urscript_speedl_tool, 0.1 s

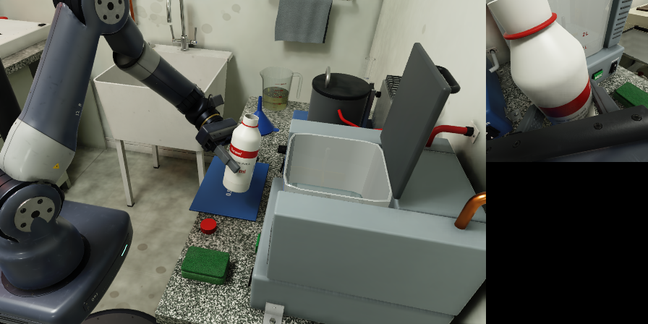R 19 488 648, 65 41 -64, -62 -21 -76, 65. Camera 646, 2 60 80, 100 -3 0

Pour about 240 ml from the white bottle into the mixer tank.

speedl(in_tool([0.183, 0.146, 0.049, -0.46, -0.15, -0.44]), a=5)
rq_move(127)
